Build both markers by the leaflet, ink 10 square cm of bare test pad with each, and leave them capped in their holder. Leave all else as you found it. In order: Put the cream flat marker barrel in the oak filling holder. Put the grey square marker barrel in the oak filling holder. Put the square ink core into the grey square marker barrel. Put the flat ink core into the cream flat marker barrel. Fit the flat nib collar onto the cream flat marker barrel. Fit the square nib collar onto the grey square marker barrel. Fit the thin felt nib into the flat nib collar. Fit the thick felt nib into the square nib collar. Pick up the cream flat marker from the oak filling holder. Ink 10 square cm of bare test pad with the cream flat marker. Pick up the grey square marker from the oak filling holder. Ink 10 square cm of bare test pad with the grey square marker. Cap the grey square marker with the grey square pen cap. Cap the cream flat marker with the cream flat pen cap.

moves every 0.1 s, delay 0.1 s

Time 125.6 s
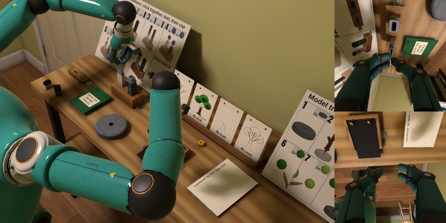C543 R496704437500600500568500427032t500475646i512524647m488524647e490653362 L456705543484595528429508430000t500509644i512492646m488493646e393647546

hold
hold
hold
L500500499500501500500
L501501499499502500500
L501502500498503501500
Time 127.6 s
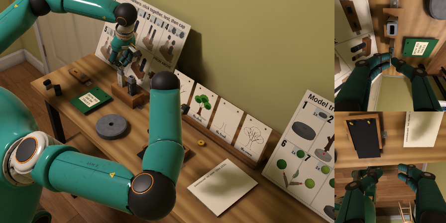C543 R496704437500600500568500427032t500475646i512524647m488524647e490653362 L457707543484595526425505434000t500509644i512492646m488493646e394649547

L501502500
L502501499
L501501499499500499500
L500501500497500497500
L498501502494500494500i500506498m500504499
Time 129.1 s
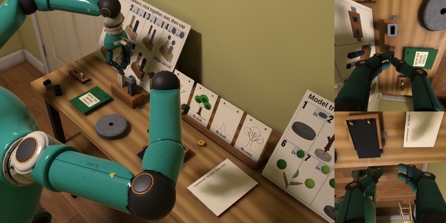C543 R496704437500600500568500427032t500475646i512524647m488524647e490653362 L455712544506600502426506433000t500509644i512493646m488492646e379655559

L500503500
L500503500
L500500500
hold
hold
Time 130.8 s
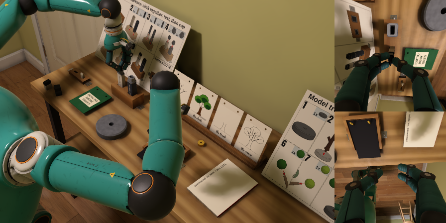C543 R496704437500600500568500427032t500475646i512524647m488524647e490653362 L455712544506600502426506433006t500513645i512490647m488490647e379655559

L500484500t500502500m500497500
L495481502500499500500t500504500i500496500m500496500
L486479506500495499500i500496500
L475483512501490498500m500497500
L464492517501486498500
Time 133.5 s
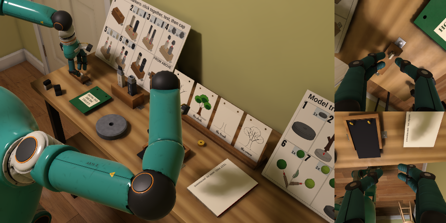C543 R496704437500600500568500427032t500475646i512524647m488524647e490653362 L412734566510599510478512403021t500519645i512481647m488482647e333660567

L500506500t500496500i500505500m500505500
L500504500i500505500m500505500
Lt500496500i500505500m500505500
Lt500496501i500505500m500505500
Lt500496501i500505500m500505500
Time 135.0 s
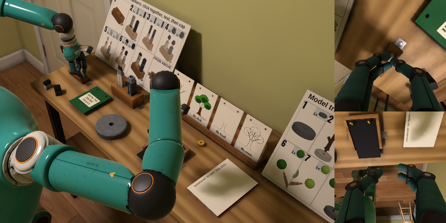C543 R496704437500600500568500427032t500475646i512524647m488524647e490653362 L411735566510599509478511403000t500508645i512491647m488498645e333661567

L502476492500501502500
L505471483501500503500
L510469470503500504500
L515469461504501506500e534483498
L521472459505501507500e546482496
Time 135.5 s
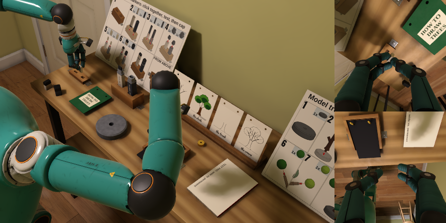C543 R496704437500600500568500427032t500475646i512524647m488524647e490653362 L414720556505599512477513404000t500508645i512491647m488498645e342654567

L527474460505500507500e555483492
L534477464506500507500i500510496m500502499e561484487
L540479468506500506500e562484481
L545482473506500505500e561486475
L548485480506500504500
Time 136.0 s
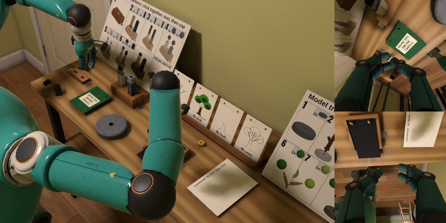C543 R496704437500600500568500427032t500475646i512524647m488524647e490653362 L429708539494597522475520405000t500508645i512491647m488498645e367647561

L550488485505500503500
L552490490504500502500
L549496495503500501500
L544501498503500500500
L532507500
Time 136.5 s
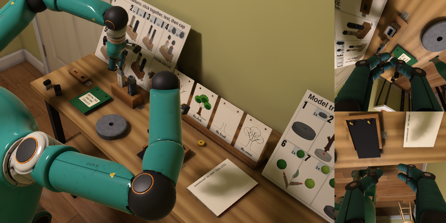C543 R496704437500600500568500427032t500475646i512524647m488524647e490653362 L456702531488595530474526407000t500508645i512491647m488498645e395645544

L521511502
L510508503
L503503501
hold
hold
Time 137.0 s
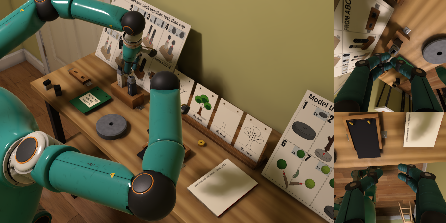C543 R496704437500600500568500427032t500475646i512524647m488524647e490653362 L466705532488594532474528408000t500508645i512491647m488498645e403649538

hold
L500500500501499499500
L500501499502498498500
L500501499503497497500
L500501499504496497500
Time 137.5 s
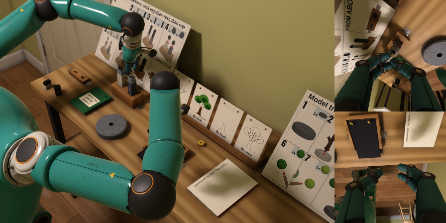C543 R496704437500600500568500427032t500475646i512524647m488524647e490653362 L466705531490594533476530408000t500508645i512491647m488498645e403649538

L500501499504496497500i500511495
L500502498504497497500
L500501499503497498500
L500501499502498498500
L500500500501499499500
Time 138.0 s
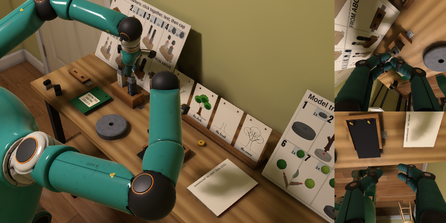C543 R496704437500600500568500427032t500475646i512524647m488524647e490653362 L466706531492592539484537409000t500509645i512492647m488498645e403648538

L500500500
hold
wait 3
L500502500
L499503500500499501500
L499503500
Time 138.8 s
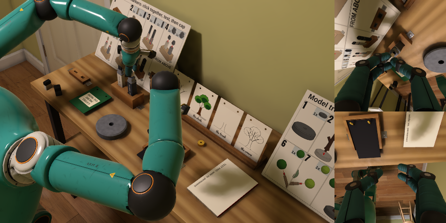C543 R496704437500600500568500427032t500475646i512524647m488524647e490653362 L466706531492592539484538409000t500509645i512492647m488498645e403648538

L500502500
L500502500
L500502500
L501502499
L501501499498500499500
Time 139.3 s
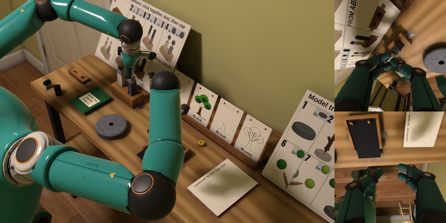C543 R496704437500600500568500427032t500475646i512524647m488524647e490653362 L466708531491591539485538409000t500509645i512492647m488498645e403649538

L500501499496500497500t500494498
L499501502494500494500
L497502504491500491500
L496502504489500489500e475500524
L496503505490500489500
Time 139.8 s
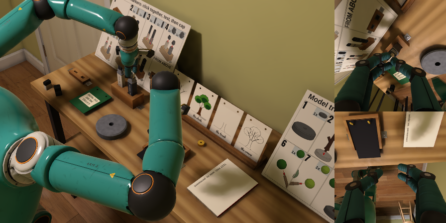C543 R496704437500600500568500427032t500475646i512524647m488524647e490653362 L466708531499595531487531406000t500509645i512492647m488498645e398649543

L497503504491500491500
L497505503493500494500
L498505502495500496500
L499504501
L500503500
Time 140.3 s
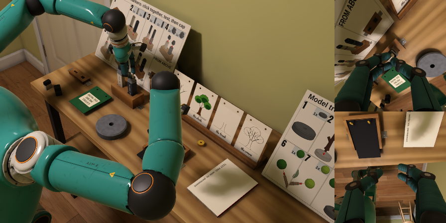C543 R496705437500600500568500427032t500475646i512524647m488524647e490653362 L465711533513598517491518402000t500509646i512492647m488498645e389651552

L500504500
L500505500
L500500500
hold
hold
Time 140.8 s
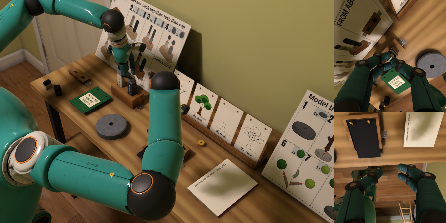C543 R496704437500600500568500427032t500475646i512524647m488524647e490653362 L464711532514598516491517402000t500509645i512492647m488498645e388652553

hold
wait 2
L500500501t500496499i500507497m500501500
Lt500499500i500502499m500501500
Lt500501500i500499500m500499500
Lt500502500i500498500m500497500
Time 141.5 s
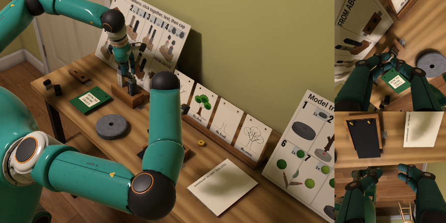C543 R496704437500600500568500427032t500475646i512524647m488524647e490653362 L464711533513598516491518402000t500509646i512490647m488498645e388652553

Lt500504500i500497500m500496500
Lt500505500i500496500m500493501
Lt500506500m500492501
hold
Lt500504500i500500499m500495501
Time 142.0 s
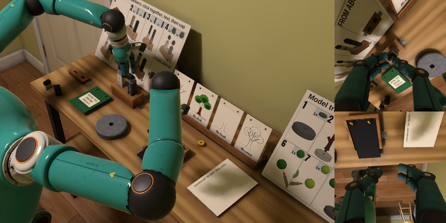C543 R496704437500600500568500427032t500475646i512524647m488524647e490653362 L464711533513598516491518402009t500514645i512487647m488491645e388652553

Lt500501500
Lt500499500
L500499500t500498500
L500497500t500495500i500504500m500504500
Lt500495500
Lt500495500i500504500m500504500
Lt500495500i500505500m500504500
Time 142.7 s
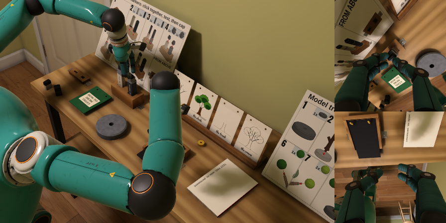C543 R496704437500600500568500427032t500475646i512524647m488524647e490653362 L464710533513598516491518402005t500512646i512490646m488490646e388651552

Lt500495500m500504500
Lt500495500i500505500m500504500
L500501500t500497498i500502499m500501499
L500502500t500496497i500504498m500502499
L500503500
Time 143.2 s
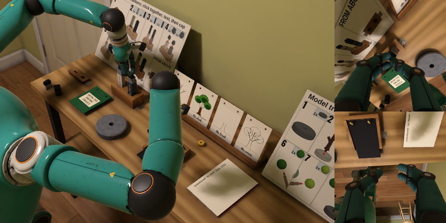C543 R496704437500600500568500427032t500475646i512524647m488524647e490653362 L465710533514598516491518402000t500507646i512493647m488495646e388651552

L500504500t500495498i500505498m500503499
L500504500t500496499
L500500500
L500500500500500500500
hold
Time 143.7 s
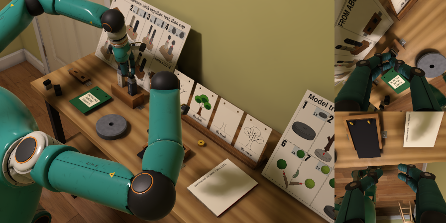C543 R496704437500600500568500427032t500475646i512524647m488524647e490653362 L464711532514598516491518402000t500506645i512494646m488496645e388652553

hold
hold
hold
R499500502500500499500t500499500m500501500
R494502511497502495500t500496500i500504500m500504500 Lt500498500i500502500m500501500
R487504523494504490500 Lt500501500i500499500m500499500
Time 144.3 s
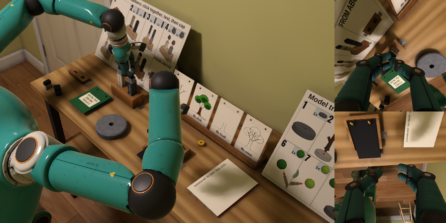C543 R496705437501600500568499427033t500475646i512524647m488525647e490653362 L465711532514598516491518402000t500506645i512494646m488496645e388652553

R480506536492505485500i500503500 Lt500502500i500498500m500498500
R475508544492506480500e514469577 Lt500503500i500497500m500497500
R473509547494506477500e506468589 Lt500504500i500496500m500496500
R472509548497506476500e495473596 Lt500511500i500491500m500491500
R472509547500504476500e484481594 L500497500t500513501i500491500m500490501
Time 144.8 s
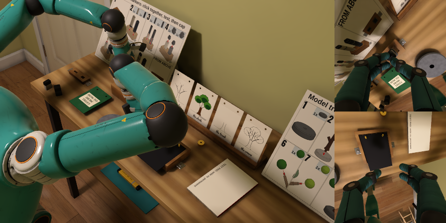C543 R484708458534593485554468422040t500471646i512528647m488528647e496639396 L465711533514598516491518402001t500509645i512490647m488492645e388652553

R473509547503502475500e473487592 L500492500t500509501i500494500
R473509547507500475500e465493585 L500486500t500503501
R472510547510498476500e457499579 L498482500
R472510545512496477500 L488481503t500499500
R472510545514493478500 L477481507500501500500m500499500
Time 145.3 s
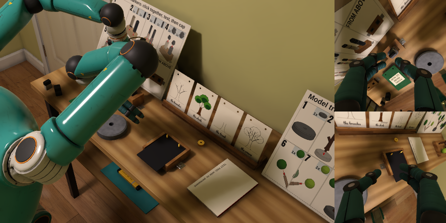C543 R470713483571570492534456417040t500471646i512528647m488528647e481633444 L464705533514598516491518402019t500519646i512483646m488484646e388649552

R472510545517490481500 L465488511499501501500
R473510545519488483500 L456496514499501501500
R474510544520486485500 L452501515499502502500
R475510544521484487500e460517528 L452503515498502502500
R476510543521481491500e465516521 L452503515498502503500
